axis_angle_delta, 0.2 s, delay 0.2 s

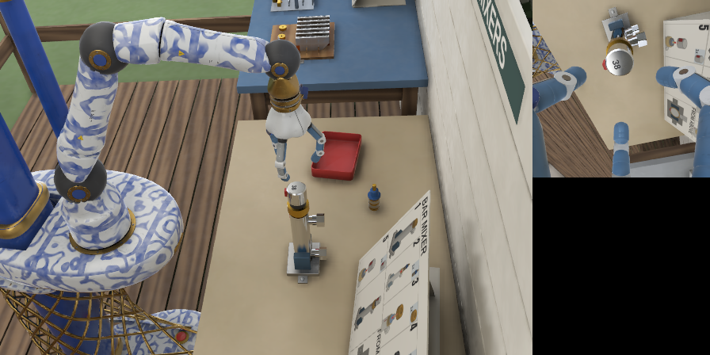R 515 113 344, 1 0 -100, 80 -60 1, 76, tips 0 -46 147, 40 23 147, -40 23 147. Base. Camera 800 -828 1227, -26 68 -68, 96 25 -11

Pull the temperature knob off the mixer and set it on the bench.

position: -0.1 0.4 -4.2; rotation: -0.03 0.07 1.00 1.4; gripper: 6.4; thumb: 0.0 0.7 0.0; index: -0.5 -0.4 0.0; middle: 0.5 -0.4 0.0
base: 0.0 0.0 0.0
